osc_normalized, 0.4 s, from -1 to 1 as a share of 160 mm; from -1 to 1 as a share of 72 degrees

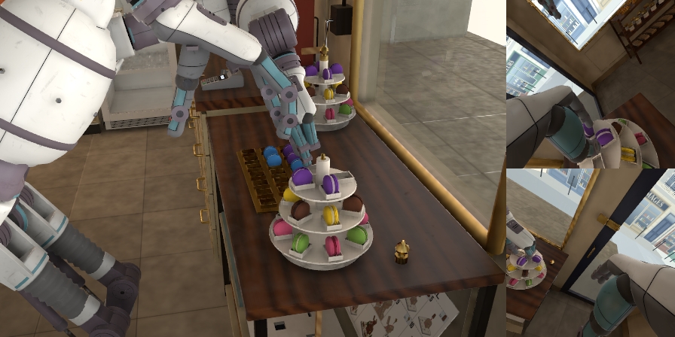R 504 -548 1302, -1 0 -100, 100 1 -1, 119, tips 21 -14 152, 30 130 154, 6 130 155. L 637 -248 1101, 20 5 -98, -23 97 0, 15, tips 22 -34 153, 23 -83 155, 8 -54 89. Base. Camera 532 -1166 1563, 0 88 -47, 100 -2 -4

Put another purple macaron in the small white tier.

[0.000, 0.000, 0.000, 0.000, 0.000, 0.000, -1.00, 0.000, 0.000, 0.000, 0.000, 0.000, 0.000, 0.000, 0.000, 0.000, 0.030, 0.497, -0.097, -0.007, 0.035, -0.012, 0.76, 0.000, 0.000, 0.000, 0.000, 0.000, 0.000, 0.000, 0.001, 0.016, 0.000, 0.000, 0.000]
